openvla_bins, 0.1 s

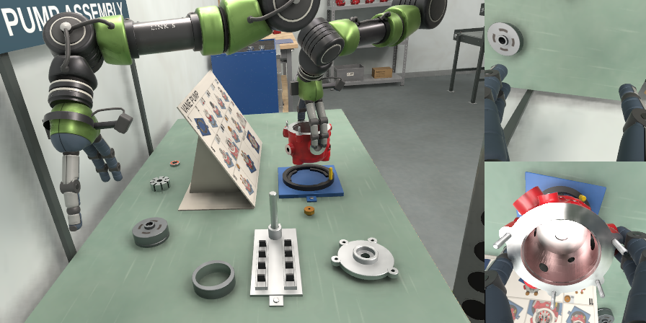R 169 -72 904, 8 91 41, 18 39 -90, 112, tips 0 -66 147, 12 64 147, -12 64 147. L -239 53 585, 9 91 41, -2 42 -91, 126, tips 0 75 145, 12 -74 147, -12 -74 147. Base. Camera 1319, -9 -91 -41

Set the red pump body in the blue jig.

128 133 131 128 128 128 197 128 128 128 128 128 128 128 128 128 128 128 128 128 128 128 255 128 128 128 128 128 128 128 128 128 128 128 128
